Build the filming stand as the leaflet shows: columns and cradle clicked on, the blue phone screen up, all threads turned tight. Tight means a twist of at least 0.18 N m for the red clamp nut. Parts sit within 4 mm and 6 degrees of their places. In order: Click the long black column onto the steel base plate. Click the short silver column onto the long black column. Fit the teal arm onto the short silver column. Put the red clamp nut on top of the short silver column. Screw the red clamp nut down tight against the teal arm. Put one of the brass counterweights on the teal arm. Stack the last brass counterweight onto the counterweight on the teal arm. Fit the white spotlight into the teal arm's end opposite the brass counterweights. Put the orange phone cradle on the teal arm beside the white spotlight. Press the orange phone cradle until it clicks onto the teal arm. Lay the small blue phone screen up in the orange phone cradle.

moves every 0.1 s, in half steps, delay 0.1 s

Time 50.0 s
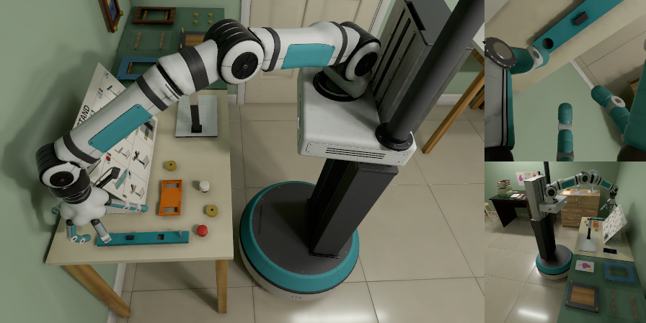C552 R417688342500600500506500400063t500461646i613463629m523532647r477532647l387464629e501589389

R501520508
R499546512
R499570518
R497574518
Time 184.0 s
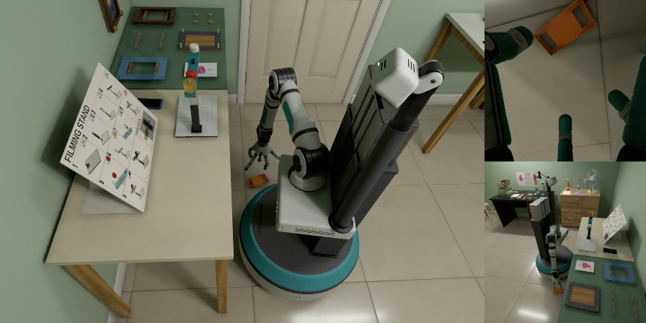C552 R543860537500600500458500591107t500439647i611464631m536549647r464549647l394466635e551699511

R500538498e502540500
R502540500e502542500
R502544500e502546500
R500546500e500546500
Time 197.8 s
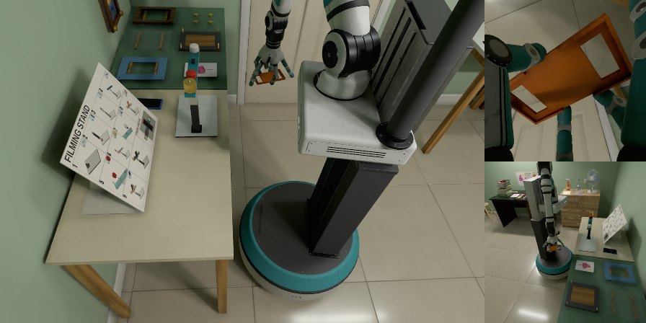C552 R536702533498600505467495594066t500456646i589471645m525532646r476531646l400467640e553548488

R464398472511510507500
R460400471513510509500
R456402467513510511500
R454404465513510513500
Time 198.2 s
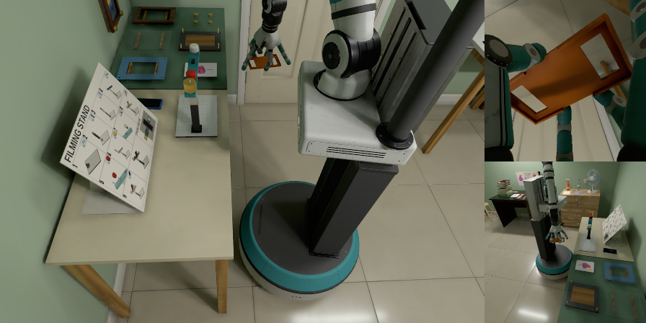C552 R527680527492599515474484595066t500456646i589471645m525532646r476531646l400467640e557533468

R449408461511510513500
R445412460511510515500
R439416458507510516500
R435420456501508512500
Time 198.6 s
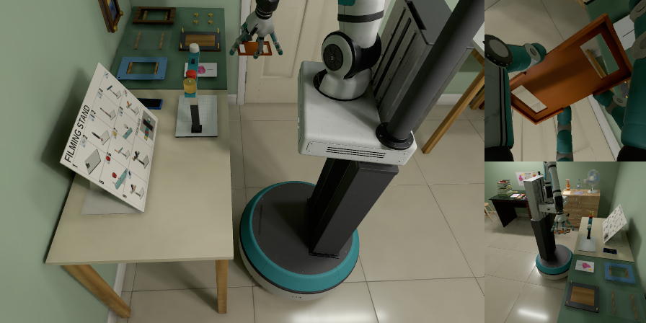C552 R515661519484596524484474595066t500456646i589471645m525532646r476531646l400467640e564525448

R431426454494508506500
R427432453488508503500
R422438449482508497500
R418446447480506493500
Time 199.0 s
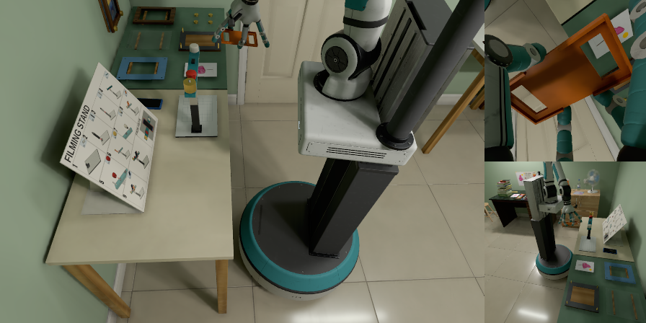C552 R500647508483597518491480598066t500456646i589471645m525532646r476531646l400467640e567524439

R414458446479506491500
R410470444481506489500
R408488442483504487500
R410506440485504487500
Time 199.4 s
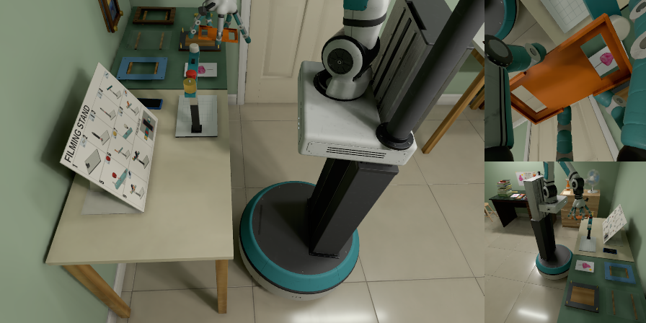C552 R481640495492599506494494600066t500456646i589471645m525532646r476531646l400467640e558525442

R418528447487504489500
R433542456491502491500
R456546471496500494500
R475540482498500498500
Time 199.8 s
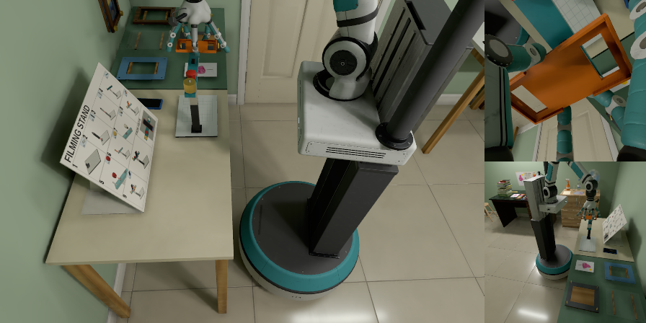C552 R467647486500600500496500600066t500456646i589471645m525532646r476531646l400467640e546529446

R489522493
hold
R502500500
hold
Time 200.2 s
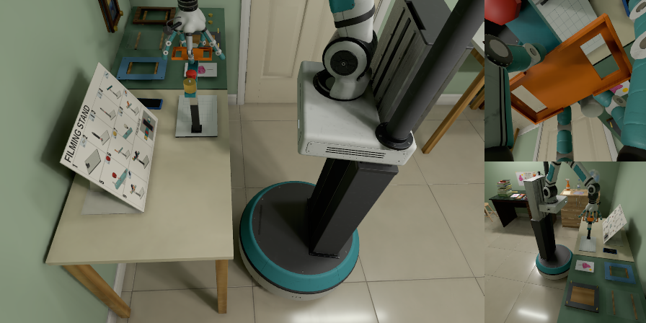C552 R465651484500600500496500600066t500456646i589471645m525532646r476531646l400467640e541531447

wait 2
R504498502
hold
R504498502
hold
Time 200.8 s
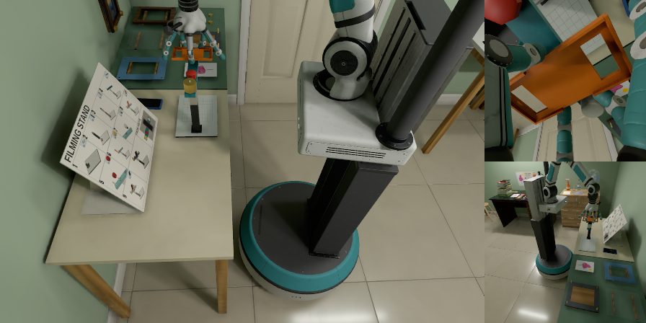C552 R465651484500600499495501600066t500456646i589471645m525532646r476531646l400467640e541531447

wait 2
R502500500
R502506502
R500510502
R500510502500498502500
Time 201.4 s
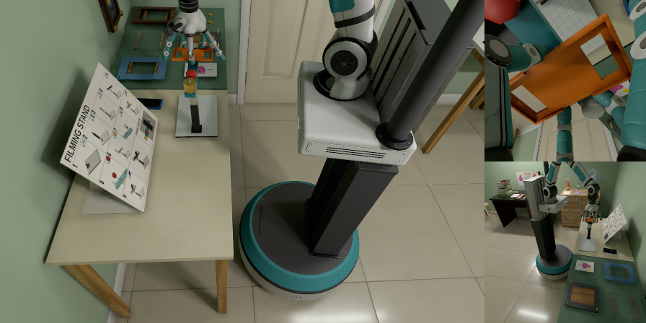C552 R465653485500600499496501600066t500456646i589471645m525532646r476531646l400467640e540532448

R502508500
R504506500
R502506500
R502508500
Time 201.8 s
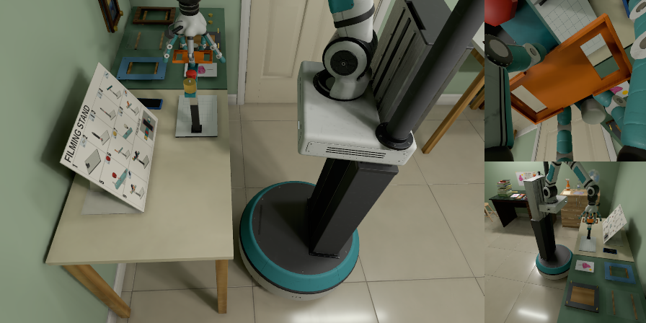C552 R465655485499600500495500600066t500456646i589471645m525532646r476531646l400467640e540532448

R502508500
R502508500
R502508502
R502506502
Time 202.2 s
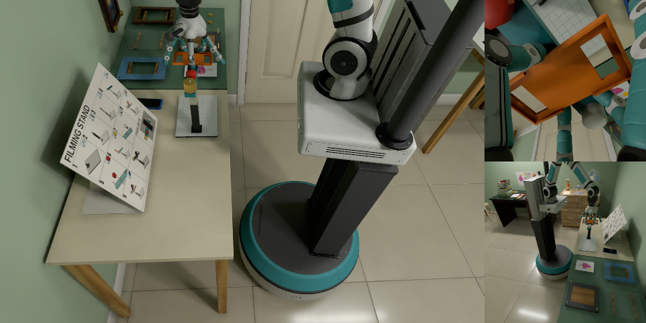C552 R465656485499600500495500600066t500456646i589471645m525532646r476531646l400467640e539533449

R502498500
hold
hold
hold
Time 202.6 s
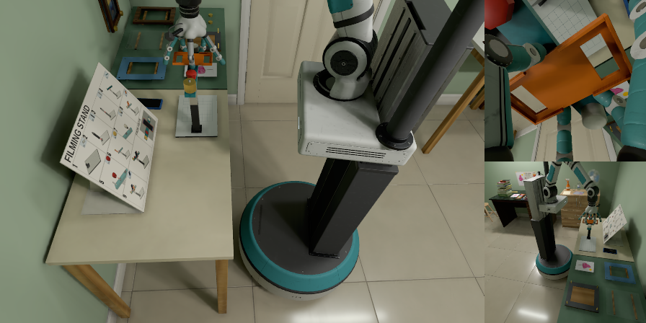C552 R465656485499600499495500600068t500455647i589471645m524532646r476532646l400467640e539533449

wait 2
Rt500521493m499486496r500486496
Rt500504499m500497499r500497499
Rt500499500m501500500r499500500
Rm501500500r499500500
Rt500500499m502500500r498500500
Rt500500499m502501500r498501500
Rt500497500m504503500r496503500
Rt500493500i511496494m507509500r493509500l494498496
Rt500491500i513495492m506509500r494509500l491497493
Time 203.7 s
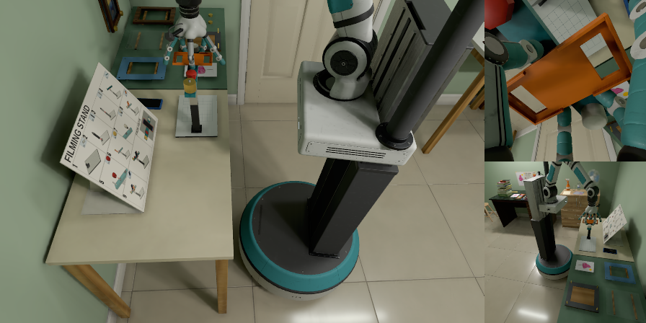C552 R465656485499600499495500600075t500452646i590471645m527535646r473534646l400467640e539533449

Rt500496500i516494489m503506500
Ri512496491r499503500l493498494
Rt500502500i510497492m500501500
Ri507498494l496499496
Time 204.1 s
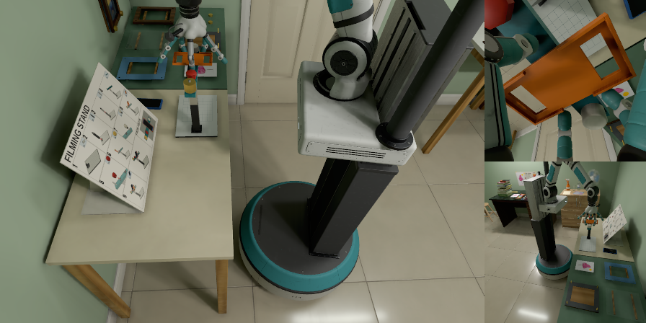C552 R465656485499600500495500600090t500446646i608465633m531542646r469542646l391465633e539533449

R502498500
Rl496499496
R502498498l498499498
hold
R502498500
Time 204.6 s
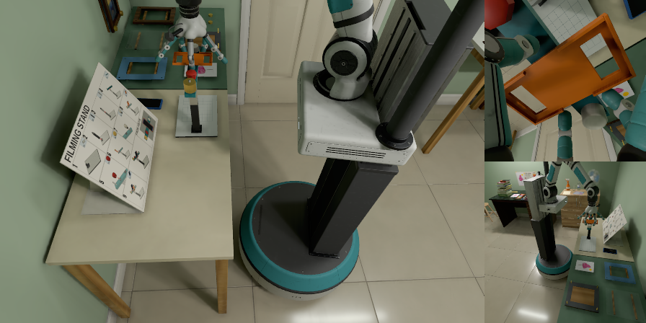C552 R465656484499600500495500600090t500447646i612464629m531542646r469542646l392465633e539533449

Rl496499496
R502492502
R502474502
R503458510504500500500l498499498
R502450524514502499500
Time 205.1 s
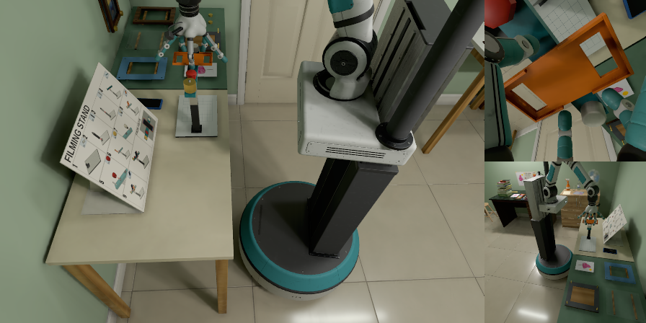C552 R465653485499600500495500600090t500447646i612464629m531542646r469542646l391465633e541531448

R501456538522502501500
R501476542524502500500l496499496
R501494540522502501500
R500502532518500499500
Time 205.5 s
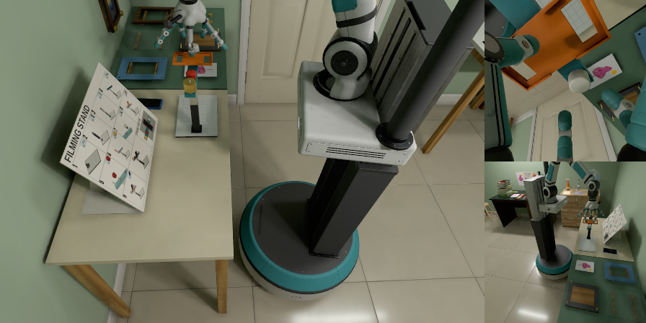C552 R465646493499599515496485599090t500447646i612464629m531542646r469542646l392465633e543530446

R501502522512500499500
R501500510
hold
R502498500502500500500
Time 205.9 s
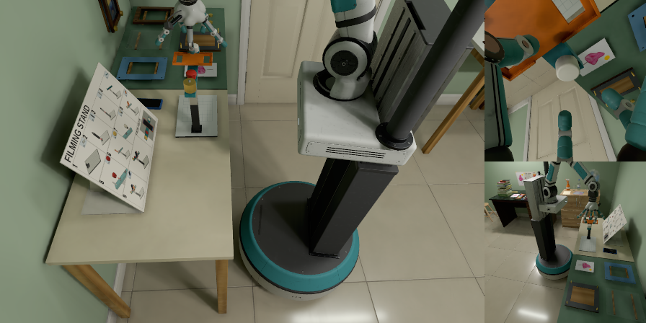C552 R464647497499598522496478598090t500447646i612464629m531542646r469542646l392465633e543531446

hold
hold
Rm489486500r510486501
Rm492490504r507491504
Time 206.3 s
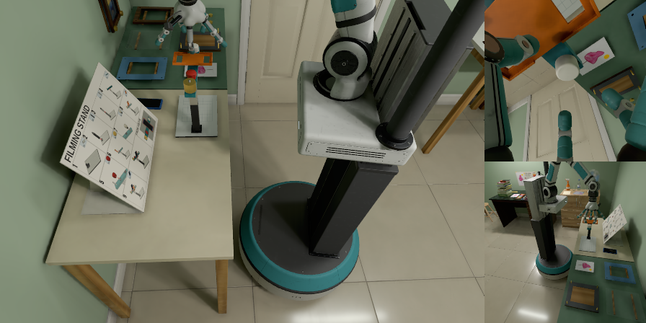C552 R464646497500597523496477597089t500447646i612464629m531542646r469542646l392465633e543531446

Rm492490503r508490503
Rm491488500r509488500
Rm489485498r511485498
Rm491487497r510487497
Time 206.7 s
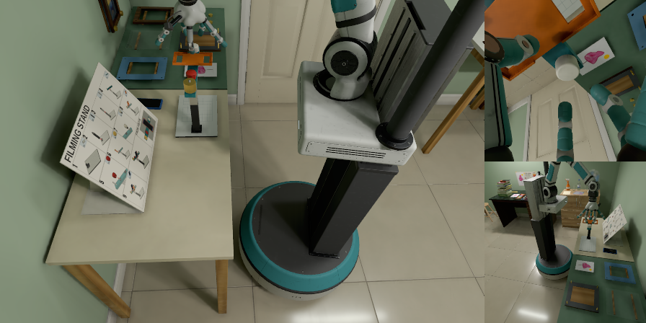C552 R464646497500597523496477597064t500447646i612464629m519527649r480527649l392465633e543531446

Rr506492498
hold
hold
hold
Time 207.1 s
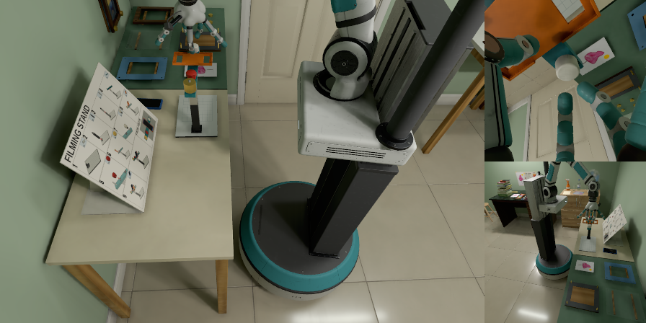C552 R464646497500597523496477597047t500447646i612464629m512517646r488517647l392465633e543531446

R502504500
R504508500
R504510500
R504510500
R502510500
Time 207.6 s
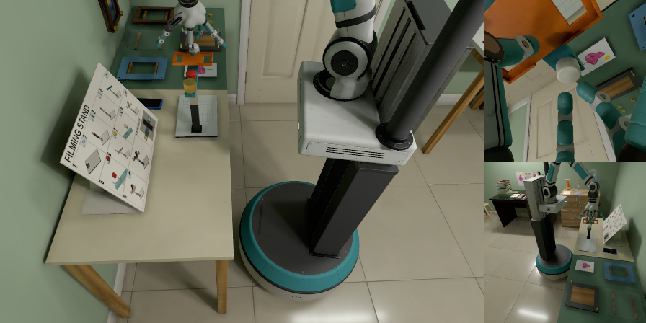C552 R465648497500597523496477597047t500447646i612464629m512517646r488517647l392465633e542531447

R502510498
R502510498500498502500
R502510500
R504512502500500500500t500498501
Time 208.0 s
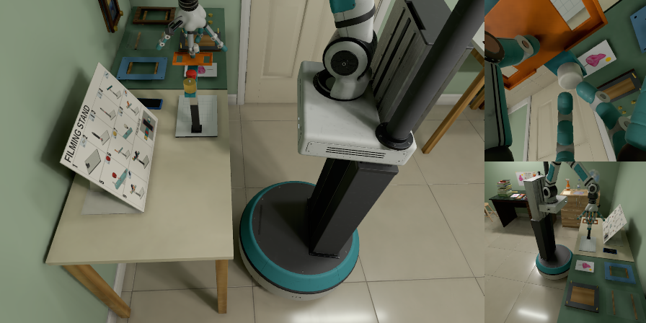C552 R465650496499597523496477597047t500448646i612464629m512517646r488517647l392465633e541531447

R502516502t500497502
R502520502t500495503
R502524504t500493503
R502528504t500490503
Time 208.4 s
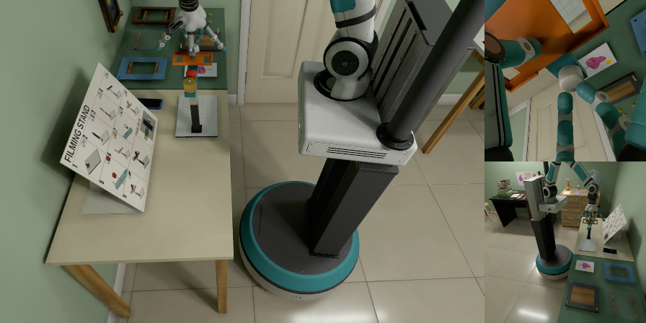C552 R465651496498598520496480598045t500451646i612464629m512517646r488517647l392465633e540532447

R502532504t500486503
R498502504500500500500t500483503
R500500504504500500500t500480502
Rt500482500
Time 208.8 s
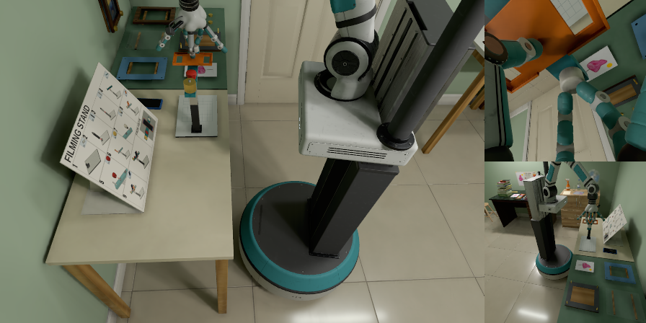C552 R464651496498599517495483598050t500443649i612464629m512517646r488517647l392465633e541532448

Rt500492498
R504508498t500498497
Rt500499497
R504502500506502500500t500512500m507509501r493510501
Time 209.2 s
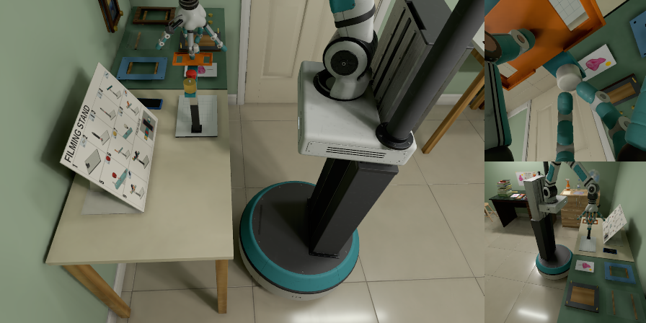C552 R464651497498598519495481598051t500442646i612464629m512517646r488517647l392465633e541532448

R494484502t500517501m514520500r486520500
R478464507506500504500t500514502m515521500r485521500
R451454513505498512500t500499501m513518500r487517500
R429458519503498522500t500491501r492511500
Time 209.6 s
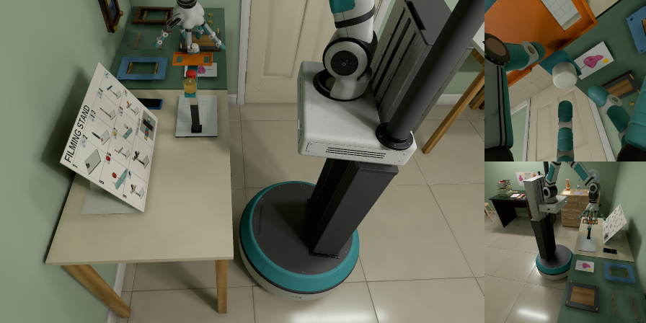C552 R461646498497597522496477597071t500457647i612464629m525535647r475535647l392465633e541531447

R413476520502500528500t500492500
R405492520502500534500
R405516516502498536500
R411534514502498536500t500499500
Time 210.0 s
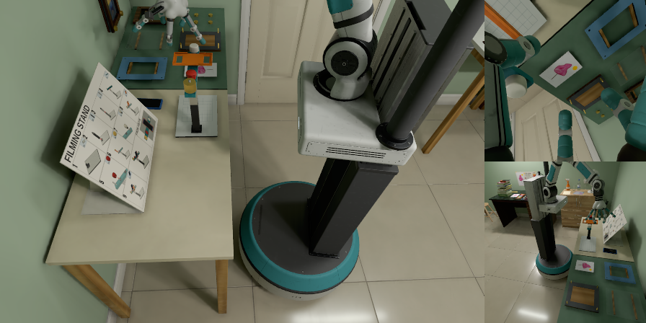C552 R443642501480595524500476597089t500448647i612464629m531542647r469543647l392465633e537533448

R420556509502498532500
R430572505502498524500
R442584500499500514500
R452592497496500504500
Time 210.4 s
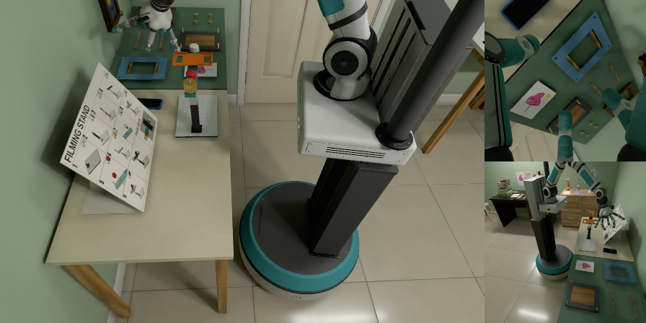C552 R423655503459588524504475597090t500447647i612464629m531542647r469543647l392465633e524543454

R462594495491500491500
R470594494486502477500
R476592494484502471500
R481590491484502469500
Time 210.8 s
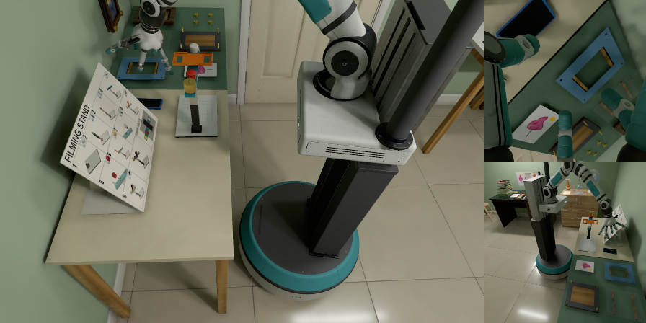C552 R415676502469593518503482598090t500447647i612464629m531542647r469543647l392465633e509560459

R485588491486500467500
R487588491486500467500
R491586491486502473500
R493582492491502479500
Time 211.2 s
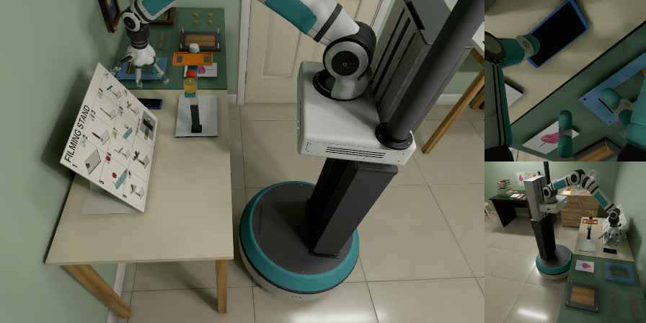C552 R412695500493599507501493600090t500447647i612464629m531542647r469543647l392465633e498584462

R497570492495500486500
R499556492
R502530496
hold
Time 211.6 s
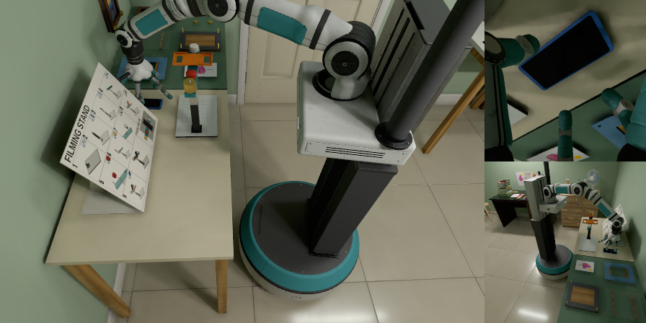C552 R412710498501600504501496600090t500447647i612464629m531542647r469543647l392465633e494597463

hold
hold
R500514502496500500500t500502500m499499500r501499500
R498532502494500500500t500505500m497496500r503496500
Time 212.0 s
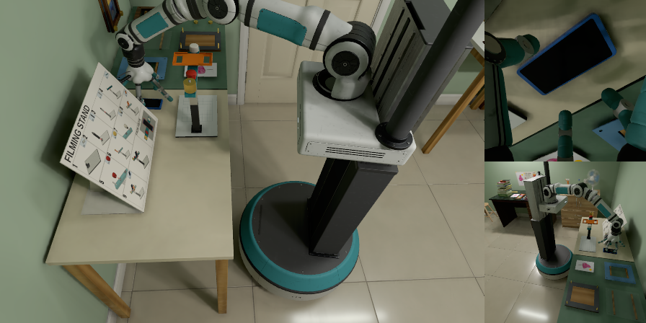C552 R412710498501600504501496600090t500447647i612464629m531542647r469543647l392465633e494599463

R500538500494500502500t500505500
R500530500496498502500t500506500m497496500r503495500
R502522500t500506500m497495500r503495500
R502518498t500506500m497495500r503495500
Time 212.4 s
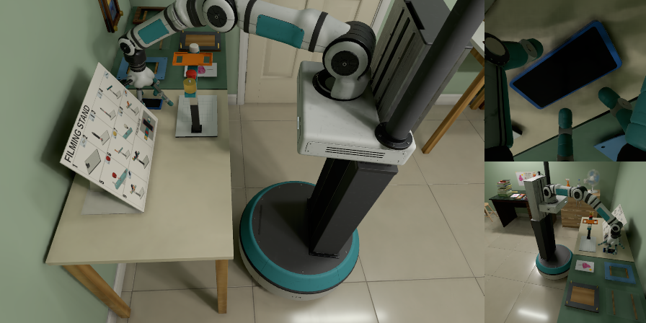C552 R411718498500600500500500600079t500454647i612464629m528538647r472538647l392465633e494606464

Rt500506500m496495500r504495500
Rt500506500m497495500r504495500
Rt500506500m497495500r504495500
Rt500506500m496495500r504495500
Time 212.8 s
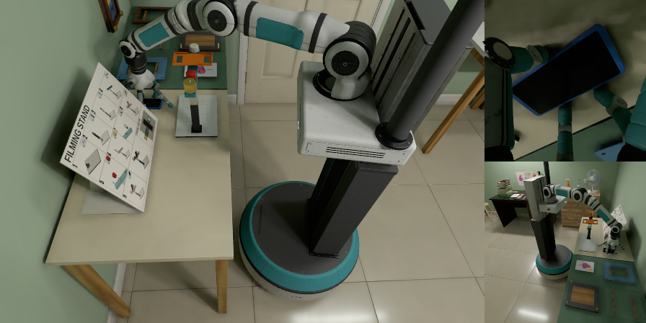C552 R411719498500600500500500600066t500461647i612464629m524533647r476533647l392465633e494607464

Rt500504499m498497499r502497499
Rt500510496i497501503m495493497r505493497l498499498
Rt500516493i495502505m492488495r509488495l501500501
R504502500t500518493i494502505m491487495r509487495l504501503
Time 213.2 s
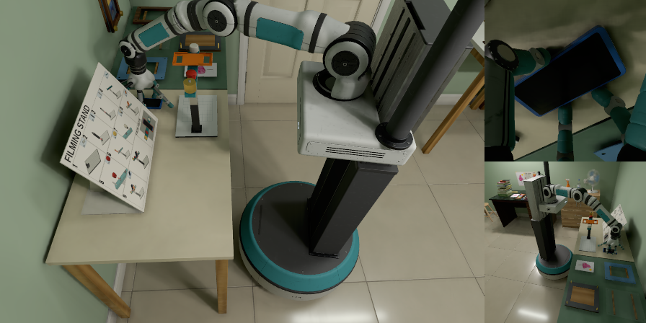C552 R411719498500600500500500600062t500463647i610464631m523532647r477532647l393465634e494607464

Ri494502505m491487495r509487495l505502504
Ri494502505l505502504
R504496500i494502505m492487495l506502504
R504476500i494502504r508486495
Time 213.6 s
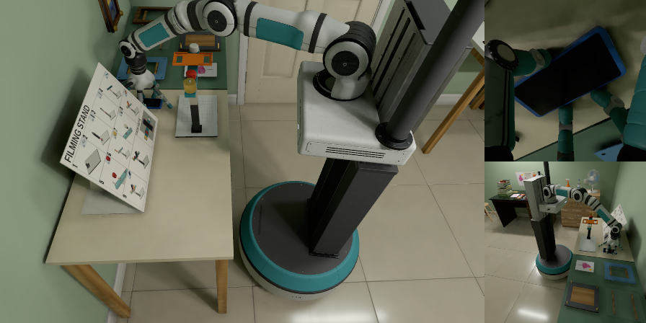C552 R411719498500600500500500600060t500463646i603467637m522532646r478532646l398467639e494607464

R502448504500500502500i494502504r507486495
R505418514503500510500i495501503m494486495r506486495l504501502
R509400521507500518500i495502503l505502503
R512396523512500525500
